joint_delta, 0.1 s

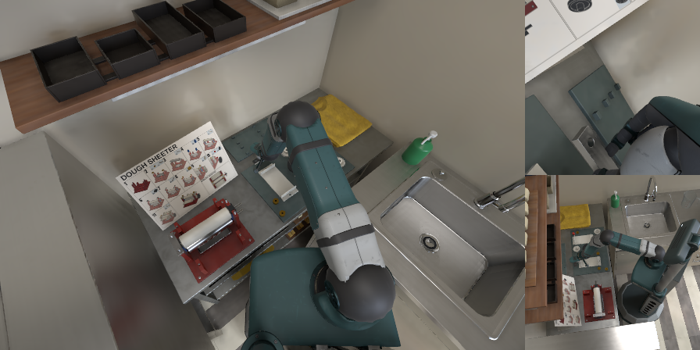R joints -17 69 88 -18 -27, 658 187 86, 18 -22 -96, 78 62 1, 8, tips 15 33 124, 15 67 126, 7 45 65. Torso joints 884. Base. Camera 9 175 971, 53 0 -85, 1 -100 0

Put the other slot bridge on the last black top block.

R544465560476500492t500504499i500496499m500499501 B500500500
